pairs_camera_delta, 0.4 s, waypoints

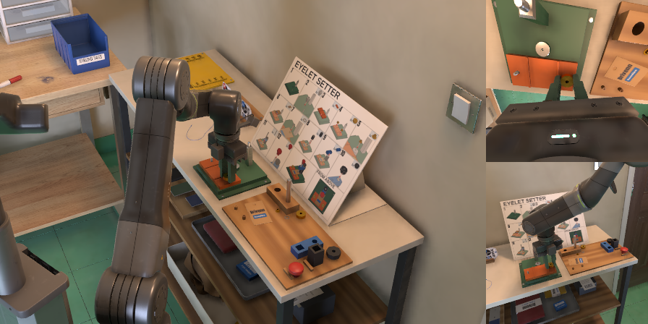R -42 36 1784, 0 81 59, 66 45 -61, 23. Base. Camera 1136, 0 -81 -59

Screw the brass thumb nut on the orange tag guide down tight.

position x=+0 y=+1 z=+1 rotation rx=+0.2 ry=+38.2 rz=+28.3 grip=-11 | base forward=+0 left=+0 turn_left=+0.0
